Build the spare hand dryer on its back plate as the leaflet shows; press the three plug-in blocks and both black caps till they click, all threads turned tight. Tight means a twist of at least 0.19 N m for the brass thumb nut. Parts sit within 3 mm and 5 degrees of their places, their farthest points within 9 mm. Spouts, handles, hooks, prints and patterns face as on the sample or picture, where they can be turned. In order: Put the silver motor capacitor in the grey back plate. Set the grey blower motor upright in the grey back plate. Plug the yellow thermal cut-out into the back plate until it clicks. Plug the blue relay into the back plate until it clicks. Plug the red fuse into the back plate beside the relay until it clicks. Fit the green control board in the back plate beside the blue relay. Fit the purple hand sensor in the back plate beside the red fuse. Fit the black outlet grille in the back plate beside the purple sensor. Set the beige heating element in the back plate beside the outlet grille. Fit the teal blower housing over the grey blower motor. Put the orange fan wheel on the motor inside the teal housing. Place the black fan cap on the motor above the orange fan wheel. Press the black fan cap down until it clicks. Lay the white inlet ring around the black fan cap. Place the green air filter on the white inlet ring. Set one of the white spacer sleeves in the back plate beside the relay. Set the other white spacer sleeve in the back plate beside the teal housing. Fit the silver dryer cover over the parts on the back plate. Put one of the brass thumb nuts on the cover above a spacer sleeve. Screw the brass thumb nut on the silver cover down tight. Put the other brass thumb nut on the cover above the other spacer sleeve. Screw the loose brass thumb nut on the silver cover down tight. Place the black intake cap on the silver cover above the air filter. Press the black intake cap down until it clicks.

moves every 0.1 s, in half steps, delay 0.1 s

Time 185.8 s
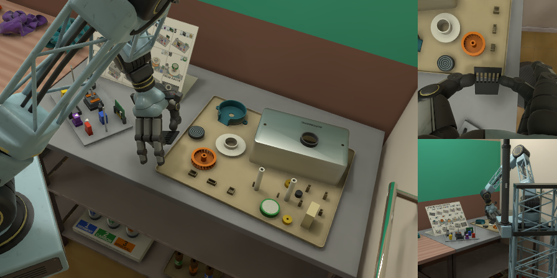C546 R485712462541590482458501409047t500464658i530600674m500534661r470600674e477562400

R456462527487490465500
R454464528487490465500
R454468526487490465500
R452470527485490465500
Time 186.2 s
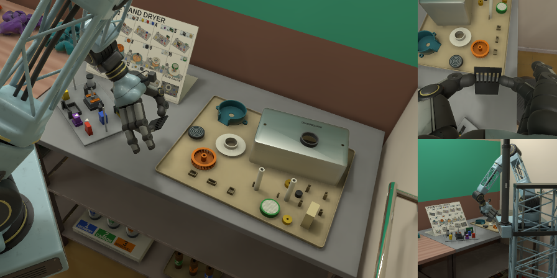C546 R477704467562575479465502406047t500464658i530600674m500534661r470600674e466560415

R452470527485490467500
R457470525486492469500
R465476521489492472500e466526564
R478486513494496483500
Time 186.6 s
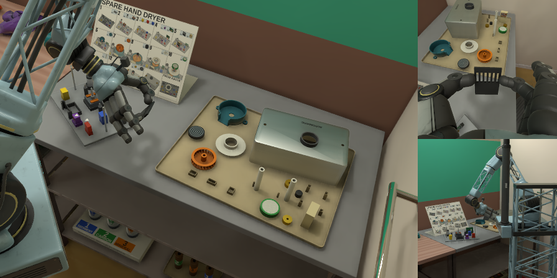C546 R468697472579558477472501404047t500464658i530600674m500534661r470600674e455563431

hold
hold
hold
hold
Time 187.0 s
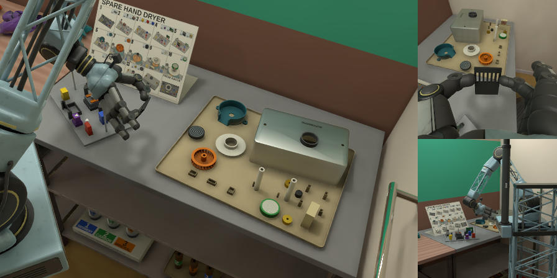C546 R466696473582553477473500404047t500464658i530600674m500534661r470600674e453566436

hold
R475496510501490498500
R449492522504478495500
R427486531507470494500
R422486533509468493500
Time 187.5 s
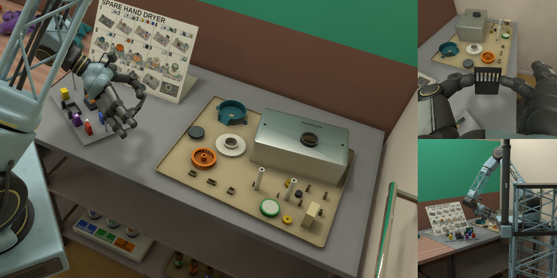C546 R461695476584552484480502402047t500464658i530600674m500534661r470600674e450565438

R422486533508466490500e454500528
R419488536507466488500e453508534
R419490536507468486500e449514541
R419492534506468483500e443520545
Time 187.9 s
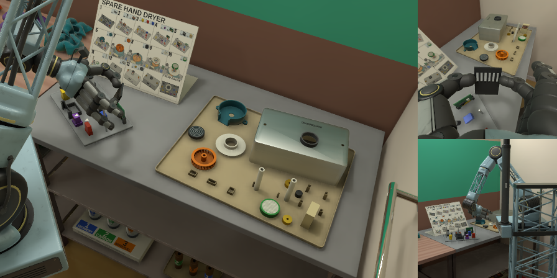C546 R445692483588547507504507400047t500464658i530600674m500534661r470600674e440565443

R419494534507470481500e438526552
R421498535506470479500e434534557
R420502537506472477500e429544561
R419506536507472475500e423552564
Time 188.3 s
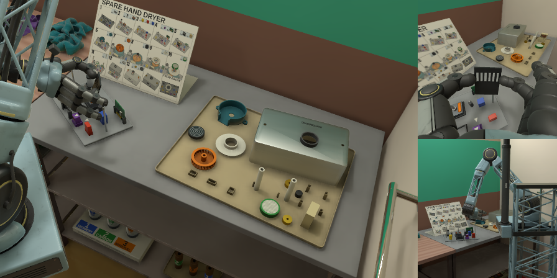C546 R429691491590534528526510404047t500464658i530600674m500534661r470600674e428570453

R419508534508474473500e420558562
R422510533506476472500e417562559
R426516535506478472500e416564554
R428520533506482472500
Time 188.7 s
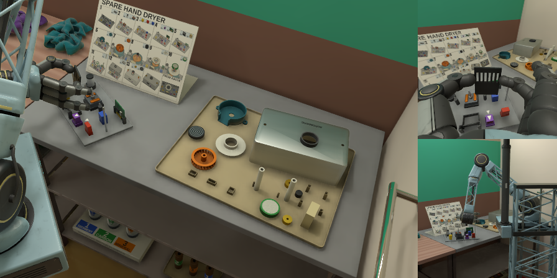C546 R412692498587517546545508411047t500464658i530600674m500534661r470600674e412581465

R439532527505484474500e406566542
R452542521506488479500e400556529
R472550513505492487500e408548519
R485554505e424538510
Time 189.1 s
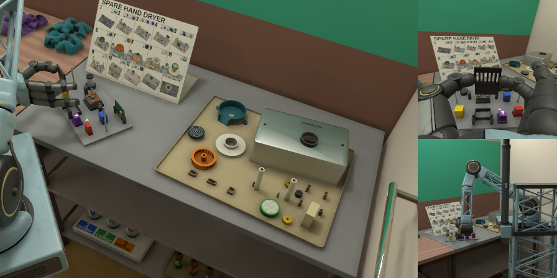C546 R399698505583499555555502417047t500464658i530600674m500534661r470600674e393594473

R496554501e436532506
R498554499e439530503
R500550500e441526500
R501544498e446524497
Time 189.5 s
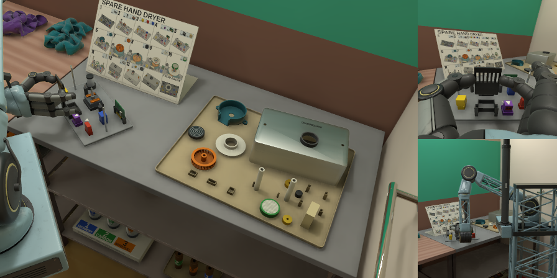C546 R397709505582496557557502418047t500464658i530600674m500534661r470600674e378602475

R501526498e467514498
hold
hold
R500500500498500499500
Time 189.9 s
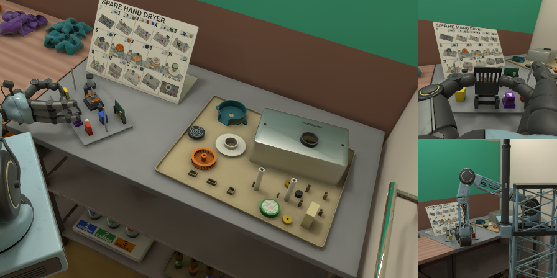C546 R398715505582496557557502418047t500464658i530600674m500534661r470600674e370605475

hold
hold
R501506498495500507500e500490494
R501514498492500510500e499482491
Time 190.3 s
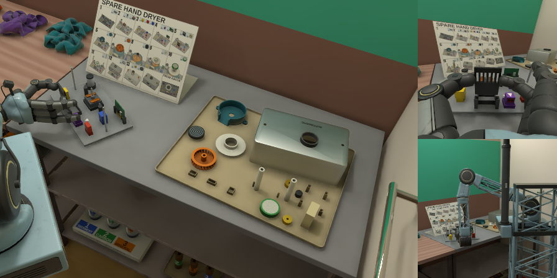C546 R397715506582497557557501418047t500464658i530600674m500534661r470600674e370605475

R500512500495502509500e498486493
hold
R500500500499500502500
hold
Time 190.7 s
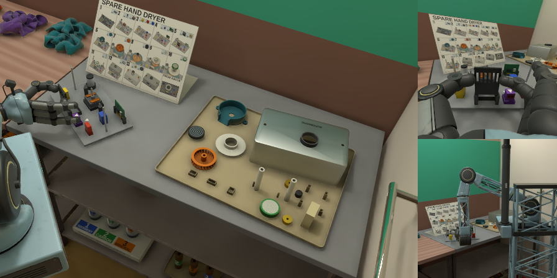C546 R398717506583503556556501417047t500464658i530600674m500534661r470600674e370603474

hold
R500502500e489498496
R500504500e479498492
R498504499e474498490
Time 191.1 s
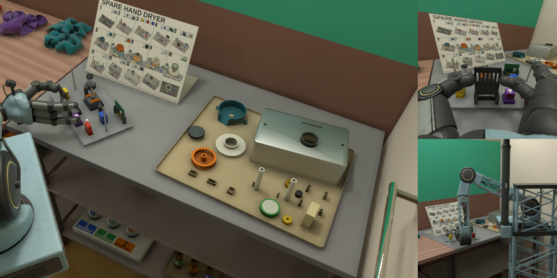C546 R398717505583503556556501417047t500464658i530600674m500534661r470600674e369603473

R500506500e473498492
R500508500e473500492
R501510498e475504493
Re483502494
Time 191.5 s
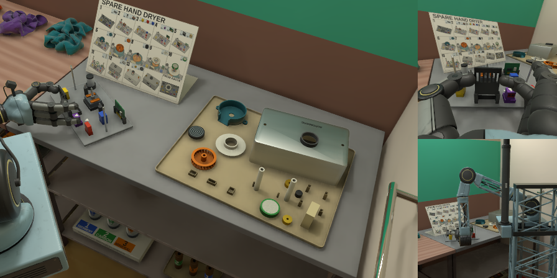C546 R398718506583503556556501417047t500464658i530600674m500534661r470600674e364603472

R500502500
hold
hold
R500510500
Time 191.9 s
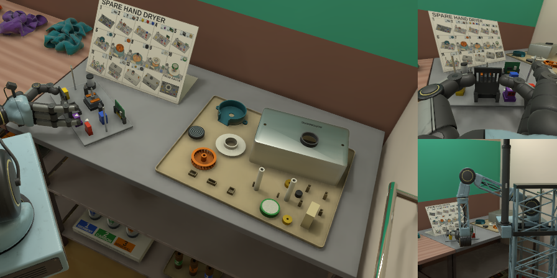C546 R398719505583503556556501417047t500464658i530600674m500534661r470600674e362603471

R500522500499500502500
R500528500
R500524500
R498518499
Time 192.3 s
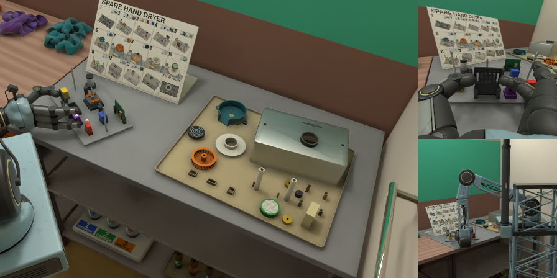C546 R398723506583504556556501417047t500464658i530600674m500534661r470600674e361606472

R498512499
hold
R500502500
R500500500499500502500
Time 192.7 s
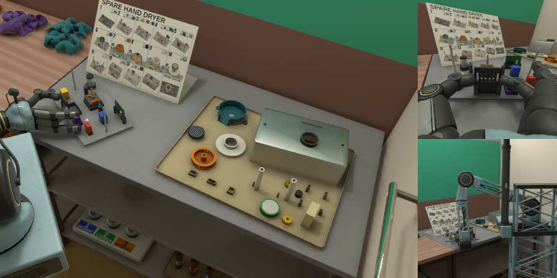C546 R397726505583504556556501417047t500464658i530600674m500534661r470600674e360609473

hold
hold
Rt500502499m500496499
Rt500501500m500499500
Rt500500501m500500501
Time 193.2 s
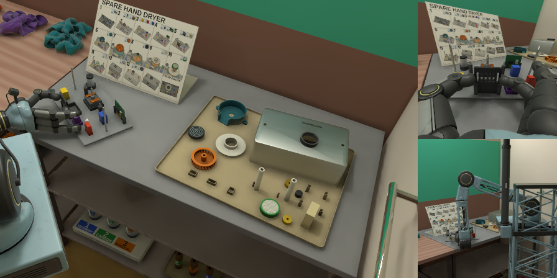C546 R397726506583505556556501417047t500464658i530600674m500534661r470600674e361609473

Rt500499500m500501501
Rt500499501m500501502
R501500498t500497505i500506497m500503504r500506497
Rt500493510i500515491m500506509r500515491
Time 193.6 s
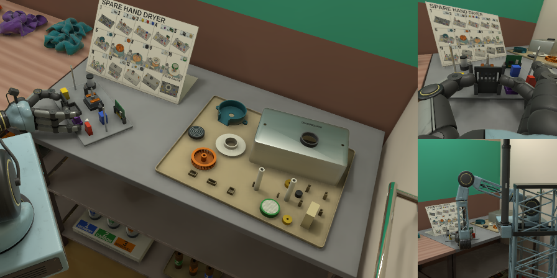C546 R397726506583505556556501417048t500464658i530600674m500535662r470600674e361609473

Rt500493512i500516490m500507511r500516490
Ri500515490m500505508r500514490
Rt500497504i500511491r500511491
Rt500497502i500508493
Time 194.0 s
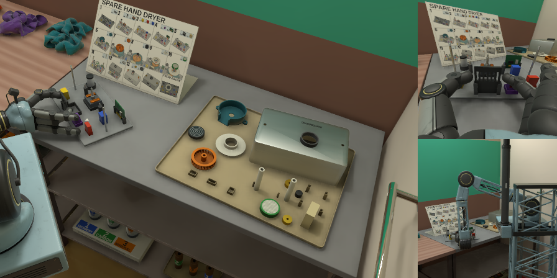C546 R397726505583505556556501417063t500456670i530616664m500543673r470616664e361609473

Rt500499500r500505495
Rt500501499i500503497
Ri500503497
Rt500500499r500501499
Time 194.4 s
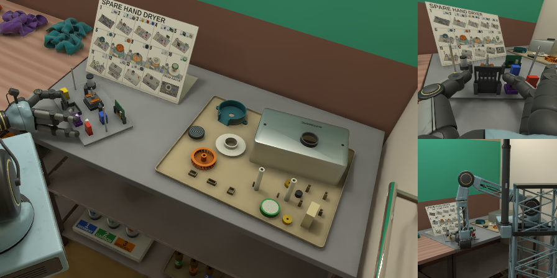C546 R397726505583505556556501417066t500454672i530620661m500543674r470623658e361609473

Ri500503497
Rt500499500
Ri500503497
Ri500503497
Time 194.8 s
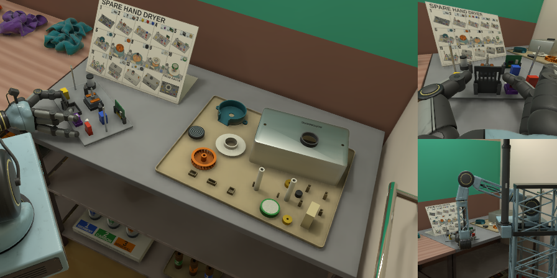C546 R397726505583505556556501417066t500454671i530618663m500543674r470624657e361609473

hold
Ri500505496
R491494495
R481488487e477490487
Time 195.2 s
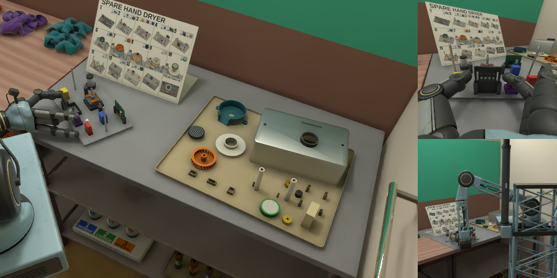C546 R397726505583505556556501417066t500454671i530616665m500543674r470624657e361609473

R473470481i500505496e455468466
R473452481i500504496e461450460
R476444483500500500500e483446464
R484450486i500504496
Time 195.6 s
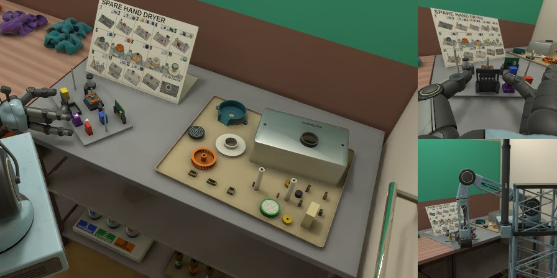C546 R393720502582505557557501418066t500454671i530622660m500543674r470624657e354603468

R490468492
hold
hold
R500502500
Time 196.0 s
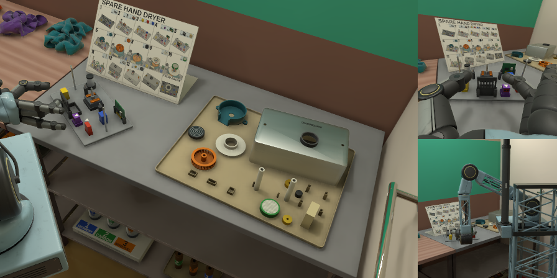C546 R390713500582505556556501417066t500454671i530621660m500543674r470624657e354596464

hold
hold
Rt500499501i500505496m500502500
Rt500489505m500511504
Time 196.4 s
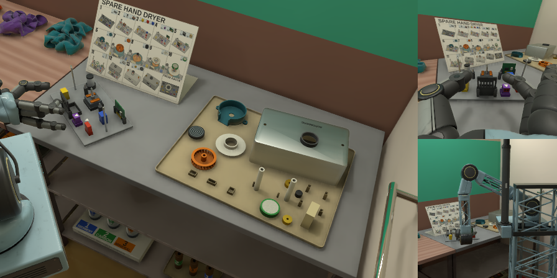C546 R390714501583505556556501417066t500454671i530621660m500543674r470624657e354596464

Rt500473508i500503497m500523506
Rt500461505m500537505
Rt500466501m500535501
Rt500478498m500525498
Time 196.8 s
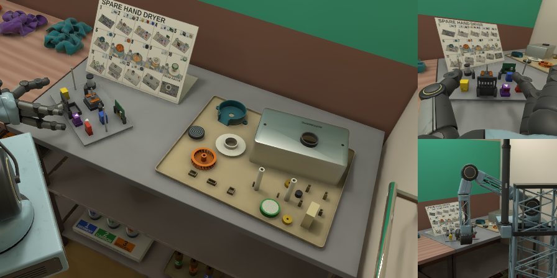C546 R390714501583504556556501417125t500425679i530625657m500573680r470624657e354596464

hold
Rt500492498
Rt500496499
R503486499501502504500t500501499m500497500
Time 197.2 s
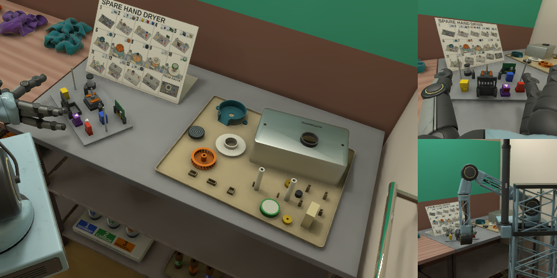C546 R390714501583504556556501417152t500408676i530625657m500590678r470624657e354596464

R506456500503506514500t500506500m500494500
R511430500504510523500t500509500m500491500
R515418499506512530500t500510500m500490500
R520420499505514532500t500510499m500490499
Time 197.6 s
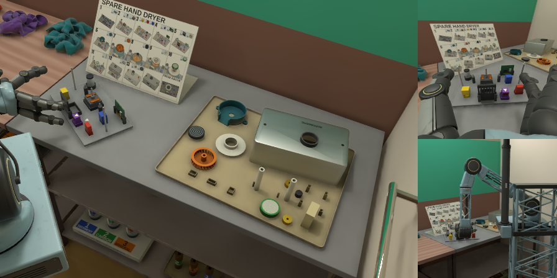C546 R392704500584513553552509415144t500415677i530625657m500582679r470624657e359586460

R529434496507516532500t500508499m500490499
R539450491509518533500t500507499m500490499
R552466487509518533500t500506500m500489500
R556476486509518533500t500507500m500489500
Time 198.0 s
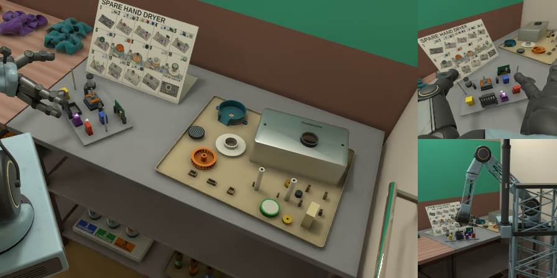C546 R398692499585530544538524411121t500425676i530625657m500569678r470624657e374566447

R561486484509522533500t500507500m500488500
R561492484510522531500t500508500m500488500
R564496483510524531500t500508500m500488501
R564496483508524531500t500509500m500489501
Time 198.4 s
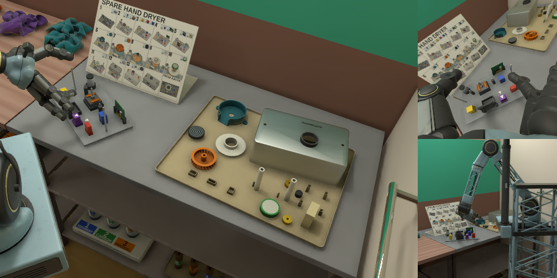C546 R410690496582546535518537409100t500433676i530625657m500555678r470624657e387555437

R566496484508526531500t500509500m500489500
R566496484507528528500t500509500m500489500
R566496482507530526500t500509500m500495500
R566498482507530526500t500510500m500495500
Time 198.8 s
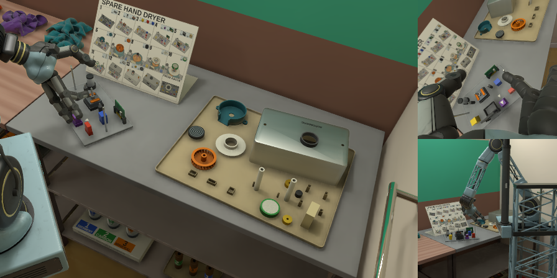C546 R424690492576561522492543410077t500442676i530625657m500542678r470624657e398548428

R566498482510530525500t500509500
R567498480508530524500t500510500
R566498477509532522500t500510500
R566500477511532521500t500506499i500497502m500488498r500499502
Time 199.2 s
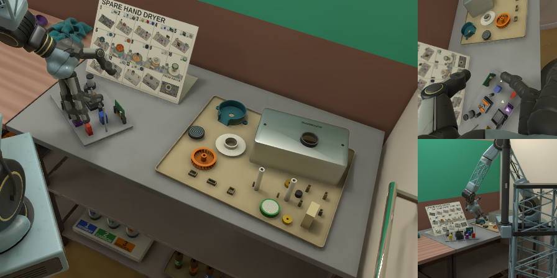C546 R437690488568572511465545418064t500452676i530625657m500539678r470624657e406543420

R567502475511532521500t500501500i500500501m500499500r500501500
R567502475512532519500t500502500m500502500
R567502474512532519500t500502500
R565502473513532517500
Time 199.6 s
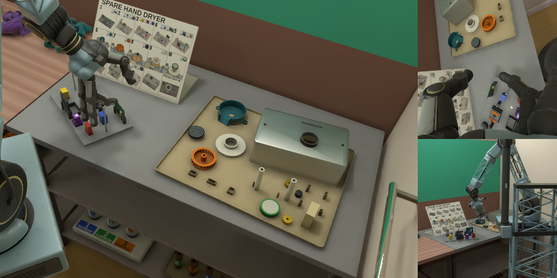C546 R450691483559581502441545433057t500457676i530624657m500537678r470625656e413541414

R566502471515532518500t500502500m500501500
R566502471515532518500
R566504471515532516500
R564504470515532516500
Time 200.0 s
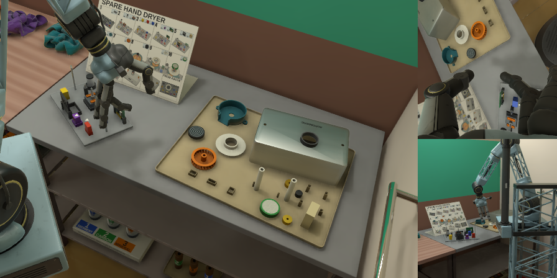C546 R464691477548588498422541453057t500458676i530624657m500539678r470625657e419539409

R563506468515532516500
R564504466515534516500
R564506466515534516500
R563506468513534516500
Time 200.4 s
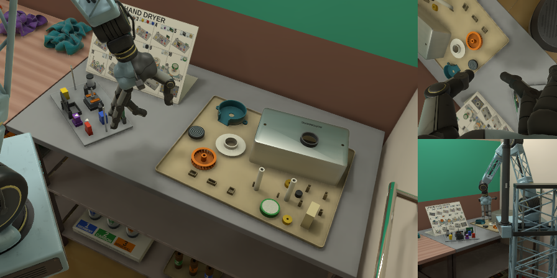C546 R476693471537593498409536477057t500459676i530624657m500539678r470625657e424539404

R563506468511532517500
R563506468511534517500
R563506468511534517500
R563506468509534516500
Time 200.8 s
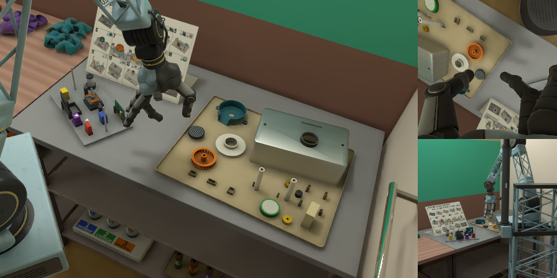C546 R489694465525597499403525503057t500459676i530624657m500539678r470625657e432539401

R565504468509534516500
R566506466507536515500
R564506464506538513500
R564506466506538513500
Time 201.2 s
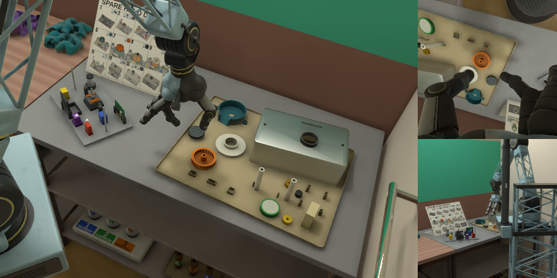C546 R502695458514599499405513529057t500459676i530624657m500539678r470625657e442541398

R564506466504536512500
R566506465505536510500
R566506465504538508500
R565506462502540507500
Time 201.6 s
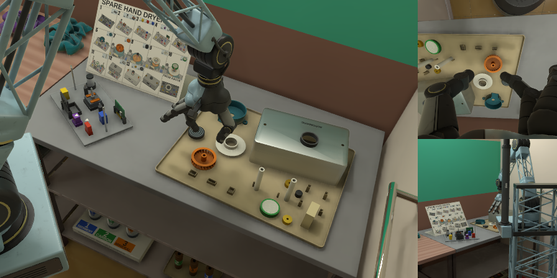C546 R515697451505600500415504553057t500459676i530624657m500539678r470625657e451544396

R565506462502540507500
R565506462502538505500
R566504460501538503500
R565504462501540503500
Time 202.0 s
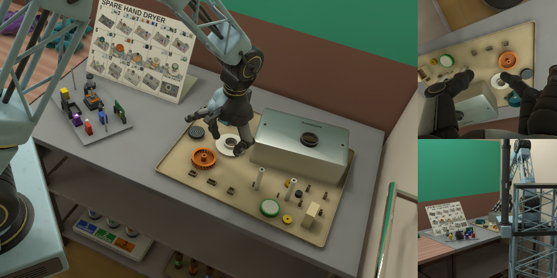C546 R528698444501600501433500575057t500459676i530624657m500539678r470625657e459548394

R565504462500540500500
R566504460500540500500
R564504459500540500500
R566504460501540498500
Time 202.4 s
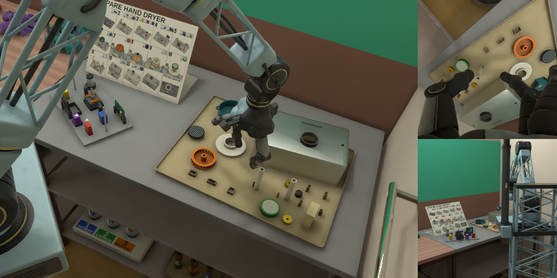C546 R542699436500600501457499590057t500459676i530624657m500539678r470625657e465551394

R566506460501538498500
R563504461501538498500
R563504461502540501500e530522507
R566504460502540501500
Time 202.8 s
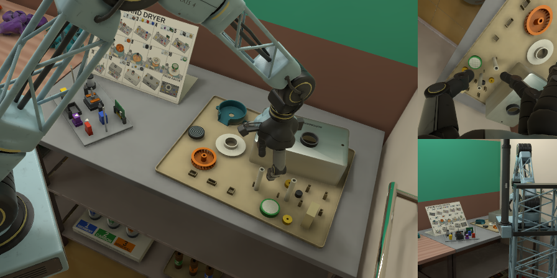C546 R555700428500600501484499599057t500459676i530624657m500539678r470625657e472555394

R566504460500540500500
R564506459501538498500
R564504459501538498500
R560504464500536500500
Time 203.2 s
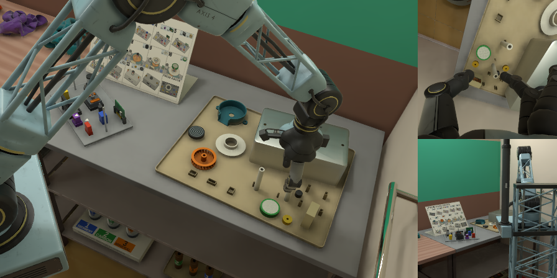C546 R568701420500600502513498599057t500459676i530624657m500539678r470625657e478561395

R541502477500524500500
hold
hold
hold
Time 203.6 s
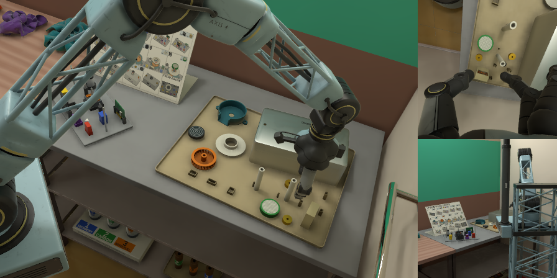C546 R575701416500600502527498596057t500459676i530624657m500539678r470625657e483565395

hold
hold
R525504484500516500500
R550514469500532500500
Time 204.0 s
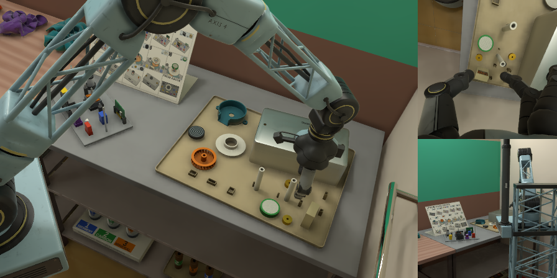C546 R575701416501600502527498596057t500459676i530624657m500539678r470625657e483564395

R563534461502538501500
R557548466502534501500
R536556477500522500500
R516556491
